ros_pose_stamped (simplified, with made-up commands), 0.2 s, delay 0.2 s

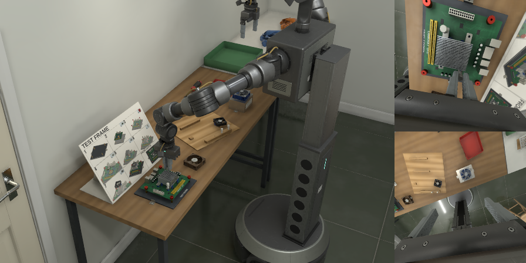R 376 -90 489, 0 0 -100, 0 -100 0, 110. L 339 630 81, 0 0 -100, 99 14 0, 11. Base. Camera -740 1876 1400, 49 -67 -56, -80 -59 1
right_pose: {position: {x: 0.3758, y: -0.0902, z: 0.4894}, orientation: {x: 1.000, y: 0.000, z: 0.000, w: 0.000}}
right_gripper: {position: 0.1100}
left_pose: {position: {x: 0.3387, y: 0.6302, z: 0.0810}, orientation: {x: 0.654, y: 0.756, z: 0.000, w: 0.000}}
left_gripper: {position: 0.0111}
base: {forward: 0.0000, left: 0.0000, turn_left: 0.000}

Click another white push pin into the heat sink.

right_pose: {position: {x: 0.3761, y: -0.0900, z: 0.4893}, orientation: {x: 1.000, y: 0.000, z: 0.000, w: 0.000}}
left_pose: {position: {x: 0.3388, y: 0.6312, z: 0.0732}, orientation: {x: 0.654, y: 0.756, z: 0.000, w: 0.001}}
left_gripper: {position: 0.0062}
